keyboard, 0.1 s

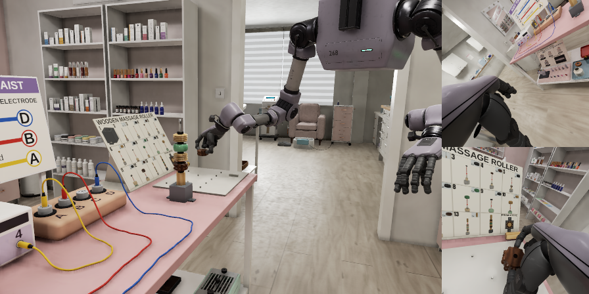R -75 278 1356, -28 95 -17, -54 -1 84, 28, tips 15 17 108, 24 76 110, 5 44 65, -12 41 57, -27 39 53. L 493 244 769, -6 97 -24, 86 17 47, 96, tips 15 12 123, 26 -105 124, 5 -106 125, -16 -106 122, -40 -102 103. Base. Camera 1141, 0 18 98, 100 -1 0

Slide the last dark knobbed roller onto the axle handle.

R> a3 r15 s17 q4 x15
